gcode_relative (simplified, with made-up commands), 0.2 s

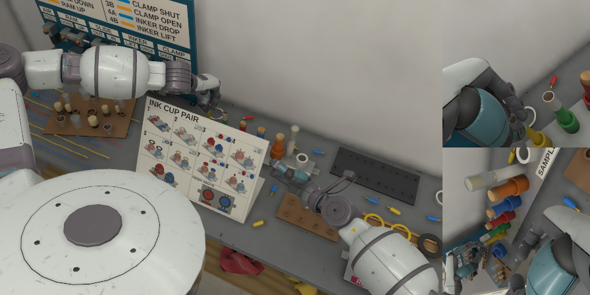R 632 4 189, -2 97 26, 45 24 -86, 11, tips 24 36 133, 26 80 136, 9 55 93. L 754 309 140, 5 3 -100, -100 1 -5, 1, tips 22 -48 152, 34 -69 155, 8 -70 154. Base. Camera 40 -209 1059, 51 33 -80, 55 -84 1

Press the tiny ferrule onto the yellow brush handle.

T2 G91 G1 X0.0 Y-0.5 Z1.1 A0.0 B0.0 C0.0 S0.0
